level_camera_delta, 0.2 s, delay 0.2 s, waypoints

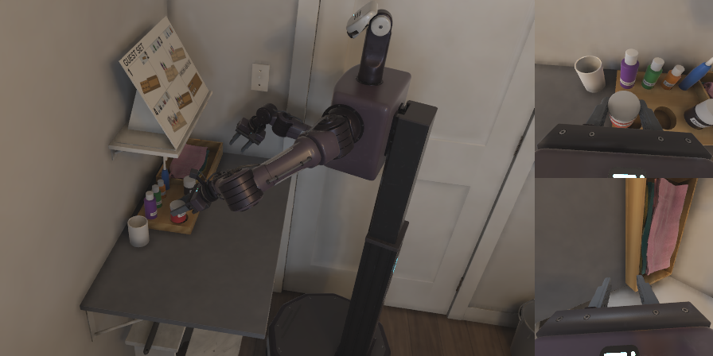R -44 1042 1710, -51 83 21, -85 -53 3, 45. L -228 1063 1316, -78 62 13, 16 0 99, 51. Base. Camera 1160, 4 57 82, 100 -7 0

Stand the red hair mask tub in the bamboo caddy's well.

R500500500500500500500 L502501534500502499496 B501500500
